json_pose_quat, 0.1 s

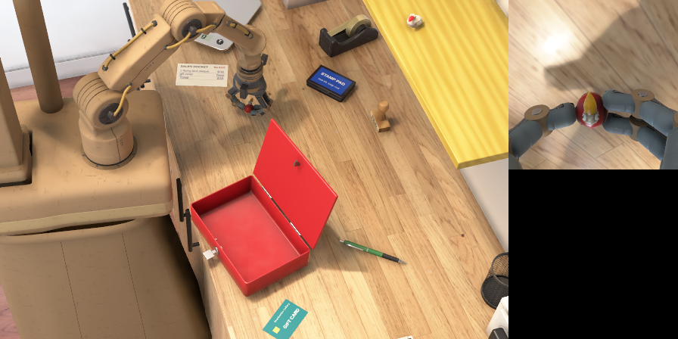R 387 154 26, 1 0 -100, 87 -50 1, 16, tips 0 -18 108, 10 12 109, -10 13 109. Camera 164 -1184 1518, 11 61 -78, 99 -15 2
{"arm": {"position": [0.387, 0.154, 0.026], "rotation": [0.001, 0.865, 0.501, 0.006], "gripper": 0.016, "thumb": [0.000, -0.018, 0.108], "index": [0.010, 0.012, 0.109], "middle": [-0.010, 0.013, 0.109]}}

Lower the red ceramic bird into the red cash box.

{"arm": {"position": [0.378, 0.141, 0.062], "rotation": [0.005, 0.854, 0.520, 0.015], "gripper": 0.002, "thumb": [0.000, -0.015, 0.107], "index": [0.010, 0.010, 0.108], "middle": [-0.010, 0.010, 0.108]}}
